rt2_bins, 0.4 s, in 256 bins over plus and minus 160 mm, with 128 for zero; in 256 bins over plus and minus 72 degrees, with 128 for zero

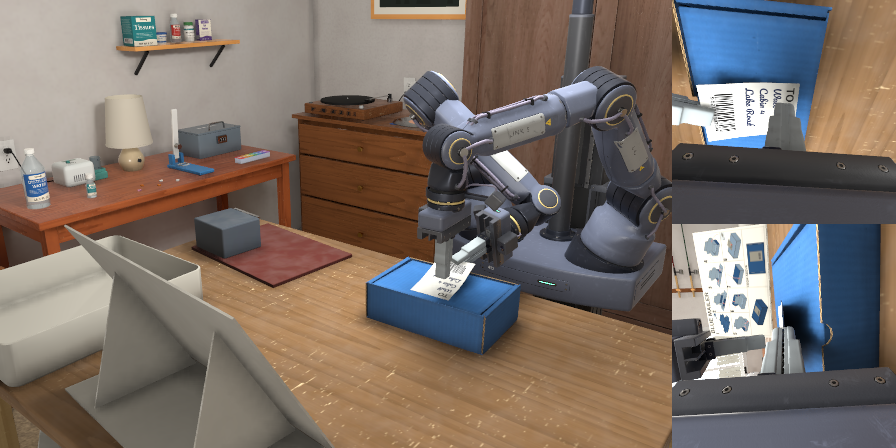R 481 -2 103, 90 -30 -32, -34 -2 -94, 0. L 573 16 119, 0 0 -100, 100 5 0, 0. Base. Camera 1479 532 570, -72 -61 -33, -64 77 -1

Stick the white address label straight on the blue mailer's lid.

0 128 128 123 128 128 128 255 129 118 106 128 128 128 255 128 128 128
